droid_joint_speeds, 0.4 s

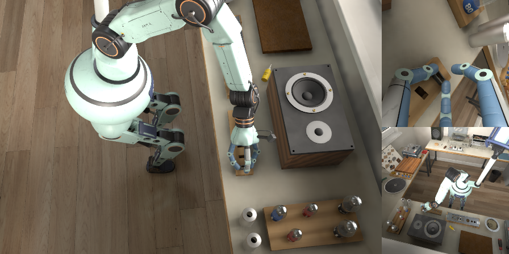R joints 31 35 114 -93 33 -151, 338 -413 37, -3 -70 -71, -88 -32 35, 30, tips 0 -23 146, 18 10 146, -21 14 147. Torso joints 195. Base. Camera 135 -799 1202, 3 43 -90, 99 -11 -2

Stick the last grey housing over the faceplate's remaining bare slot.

[-0.02, -0.16, 0.05, 0.19, 0.01, -0.21, 0.90, 0.000, 0.000, 0.000, 0.000, 0.000, 0.000, 0.000, 0.000, 0.000, 0.000, 0.000, 0.000, 0.000]
